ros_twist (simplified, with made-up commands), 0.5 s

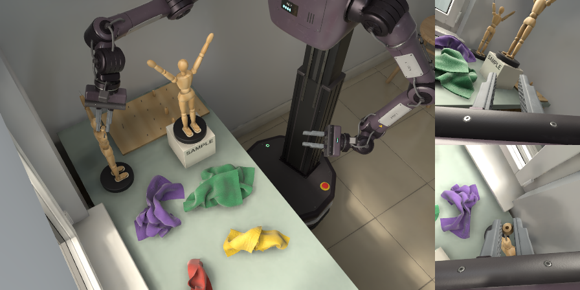R 753 -218 1196, 43 9 -90, 72 -63 28, 15. L 193 151 911, 64 -76 12, -72 -54 43, 30. Base. Camera 1091 573 2207, -41 -40 -82, -68 73 -2

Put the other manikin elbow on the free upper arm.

right_twist: {linear: {x: -0.004, y: 0.023, z: -0.026}, angular: {x: 0.03, y: 0.03, z: 0.03}}
right_gripper: {position: 0.008}
left_twist: {linear: {x: 0.000, y: 0.001, z: 0.000}, angular: {x: 0.00, y: 0.00, z: 0.00}}
left_gripper: {position: 0.030}
cmd_vel: {linear: {x: 0.000, y: 0.000}, angular: {z: 0.000}}
